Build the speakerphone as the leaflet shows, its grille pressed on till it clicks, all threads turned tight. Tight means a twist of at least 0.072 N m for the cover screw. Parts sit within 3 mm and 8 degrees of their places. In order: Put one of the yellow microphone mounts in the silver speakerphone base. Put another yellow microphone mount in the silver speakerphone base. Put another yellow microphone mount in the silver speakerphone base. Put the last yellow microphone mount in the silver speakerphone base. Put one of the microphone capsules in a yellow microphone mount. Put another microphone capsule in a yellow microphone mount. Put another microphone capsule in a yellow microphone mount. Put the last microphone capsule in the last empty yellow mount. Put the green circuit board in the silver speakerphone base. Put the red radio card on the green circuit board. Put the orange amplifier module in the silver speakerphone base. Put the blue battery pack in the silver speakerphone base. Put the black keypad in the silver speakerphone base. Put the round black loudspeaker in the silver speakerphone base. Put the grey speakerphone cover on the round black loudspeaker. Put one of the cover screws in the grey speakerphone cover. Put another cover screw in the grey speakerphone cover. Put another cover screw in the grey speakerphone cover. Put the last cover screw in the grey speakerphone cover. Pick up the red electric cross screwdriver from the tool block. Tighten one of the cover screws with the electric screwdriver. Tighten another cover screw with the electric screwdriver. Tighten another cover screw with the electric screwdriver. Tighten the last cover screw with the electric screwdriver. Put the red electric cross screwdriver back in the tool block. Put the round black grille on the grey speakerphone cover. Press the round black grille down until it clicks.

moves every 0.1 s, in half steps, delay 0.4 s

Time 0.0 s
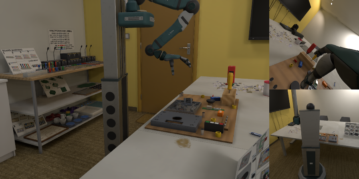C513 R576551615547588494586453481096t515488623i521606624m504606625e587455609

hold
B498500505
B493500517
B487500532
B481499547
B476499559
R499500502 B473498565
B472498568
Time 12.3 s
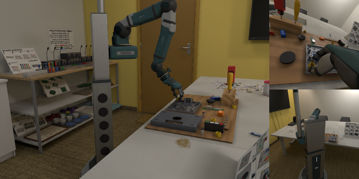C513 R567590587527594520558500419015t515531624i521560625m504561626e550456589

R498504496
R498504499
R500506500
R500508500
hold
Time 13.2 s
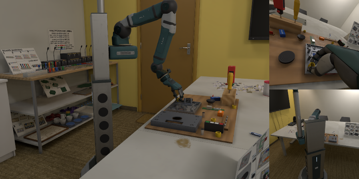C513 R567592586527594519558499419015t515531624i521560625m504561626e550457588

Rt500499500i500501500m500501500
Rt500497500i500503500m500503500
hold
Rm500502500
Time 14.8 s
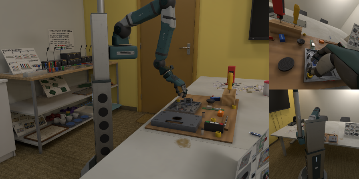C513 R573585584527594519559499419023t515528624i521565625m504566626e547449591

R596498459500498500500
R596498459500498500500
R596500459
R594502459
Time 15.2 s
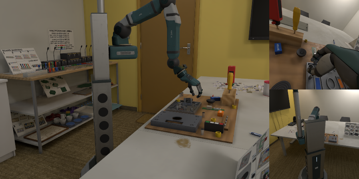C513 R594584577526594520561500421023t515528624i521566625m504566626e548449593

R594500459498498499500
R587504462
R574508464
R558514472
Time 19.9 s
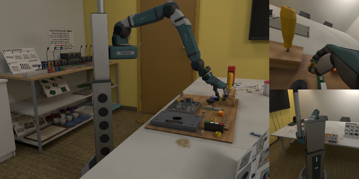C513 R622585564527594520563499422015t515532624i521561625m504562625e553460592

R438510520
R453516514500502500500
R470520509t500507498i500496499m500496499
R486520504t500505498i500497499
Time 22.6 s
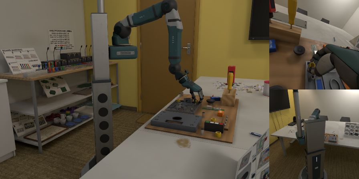C513 R594592574527594520559500419019t515529624i521562625m504563625e550456590

R502478466495500503500t499500500i500502500m500502500
R500482439492500507500t500499500m500501500
R502488417491500508500i500502500
R500492403491500511500
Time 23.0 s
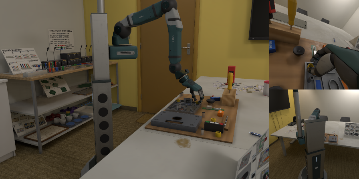C513 R594590573526594520559500419020t515529624i521563625m504565625e550455590

R498496396490500513500i500501500
R499496395488498511500
R501496393488498511500
R498498393491498511500
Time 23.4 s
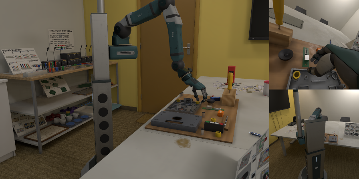C513 R594587558521597514559499419022t515528624i521565625m504566625e546452585

R496500395491496511500
R500498398491494511500
R499500408493494512500
R497502416493494509500
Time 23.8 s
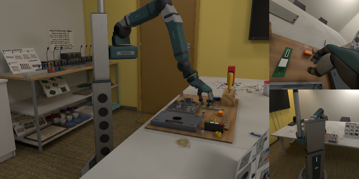C513 R594587535512599508561499421022t515528624i521565625m504566625e541455577

R498506432494496508500
R499510450496496505500
R499514469498498503500
R500514484
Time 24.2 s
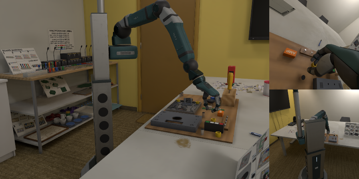C513 R594587514503600503564500423022t515528624i521566625m504566625e537461570

hold
R498502499498500499500
hold
hold
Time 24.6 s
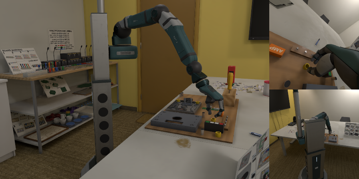C513 R594589504499600501566501425022t515528624i521566625m504566625e535468566

R504506508t500494500i500506500m500506500
R506510515
R504518511500498500500
R503522505
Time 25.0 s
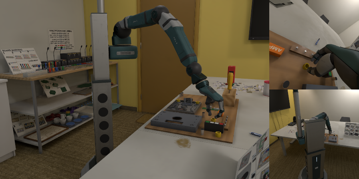C513 R593590504500600500566500425022t515528624i521566625m504566625e535469566

R502520501
R500514500
hold
hold
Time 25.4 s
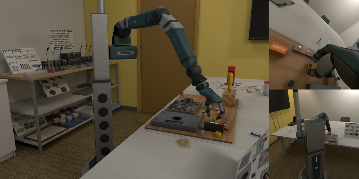C513 R594593506500600500566500425034t515523624i521571625m504571625e536471566

hold
R500500500t500504500i500496500m500495500
hold
Rt500504500i500496500m500495500
Rt500503500i500495500m500495500
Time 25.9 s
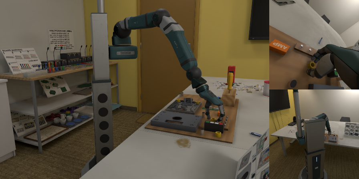C513 R594596506500600500566500425034t515523624i521571625m504572625e537474566

Rt500503500m500495500
Rt500503500i500495500m500495500
Rt500503500i500495500m500495500
Rt500503500i500495500m500495500
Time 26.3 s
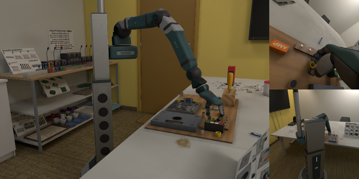C513 R594596506500600500566500425025t515526624i521567625m504566625e537474566

Rt500499500i500495500m500497500
Rt500501499i500499499m500499499
Rt500506499i499498499m500498499
Rt501511497i499496498m500498498
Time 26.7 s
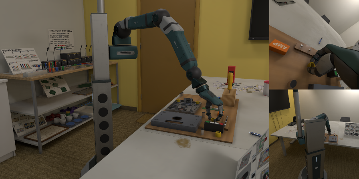C513 R594596506500600500566500425017t516529624i521562625m504561626e537474566

R500492500t501511498m500497499
R499478502i500494498m501496498
R494468511
R484462526i500493498
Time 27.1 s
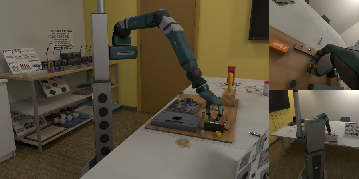C513 R594596506500600500566500425016t516529624i521560625m504560625e537474566

R472464544t500510497
R460472563500498500500
R453484575502496501500
R452496577502496501500
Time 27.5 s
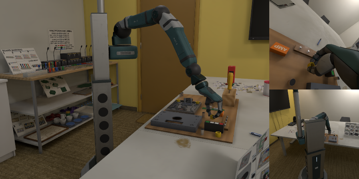C513 R593591508500600500566500425014t516530624i521560625m504560625e536469567

R456502572
R462506564502498501500
R470510550502496501500
R477518538
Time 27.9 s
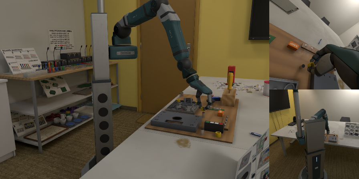C513 R584585522500600500568500426014t516530624i522560625m504560625e535456570

R486520524
R494518511
R499514504
hold
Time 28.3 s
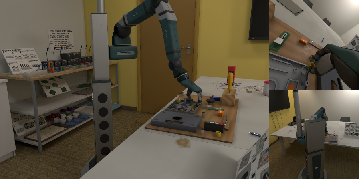C513 R576587535500600500569500428014t516530624i522560625m504560625e534451573

hold
hold
hold
R501500496497498500500
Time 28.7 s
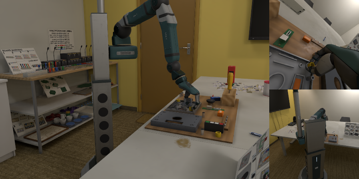C513 R575591537500600500569500428014t516530624i522560625m504560625e535453573

R502502494
hold
R500504500
R500506500
R500508500
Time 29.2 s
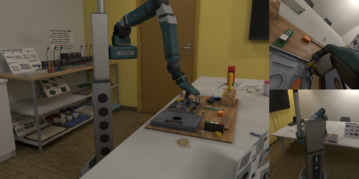C513 R575591536500600499570500429014t516530624i522560625m504560625e536453573

hold
hold
R500500500
hold
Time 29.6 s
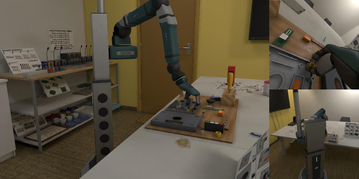C513 R575592536500600499570500429014t516530624i522560625m504560625e536454572

Rt501507498i499496499m500497499
Rt500503500i500499500m500499500
Rt500499500i500501500m500501500
Rt500497500i500503500m500503500
Rm500503500
hold
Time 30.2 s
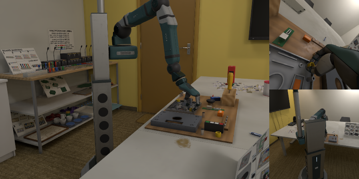C513 R575592536500600499570500429014t516530624i521560625m504560625e536455572

Rt500501500i500503500m500503500
Rt500501500m500503500
R500498500
R498486499
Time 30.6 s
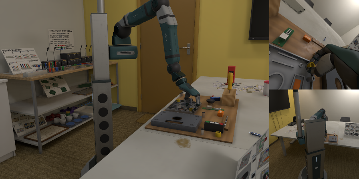C513 R575592536500600499570500429020t516528624i521562625m504562625e536455572

R494470495500502500500
R480462484500506500500
R467462471500510500500t499500500
R465468467500510500500
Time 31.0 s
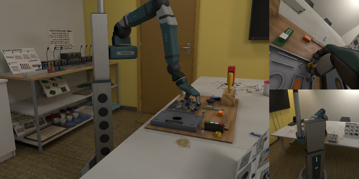C513 R575592536500600499570500429022t516528624i521565625m504565626e536455572

R467476471500508500500
R475482477500506500500
R482488484500504500500
R491496493500502500500
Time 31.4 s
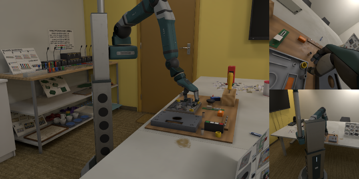C513 R571585533500600499567499426022t516528624i521565625m504566626e532448572

hold
R498500499
hold
hold
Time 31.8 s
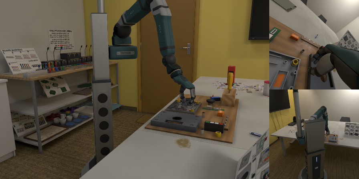C513 R566580528500600499563499422023t515528624i521565625m504566626e527445571

B499500505
B498500514
B497500524
B495500534
R502500501 B494500543
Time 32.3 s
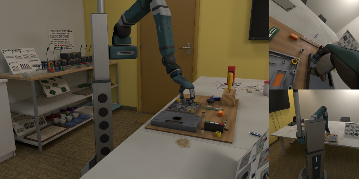C513 R566580527500600499563499422023t515528624i521565625m504566626e527445571

B493500551
B492500558
R499500502 B491499564
R499500502 B490499570
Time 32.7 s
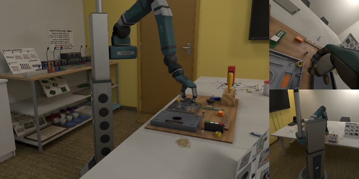C513 R571580534500600499568499426023t515528624i521565625m504566626e529445574

B489499574
R502500501 B489499578
B489499580
B488499581
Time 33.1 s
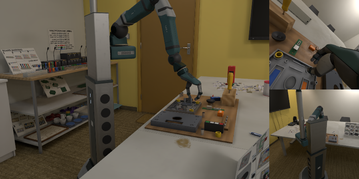C513 R582580552500600499579499439023t515528624i521565625m504566626e534445585

B488499581
B489499580
B489499576
B490499572
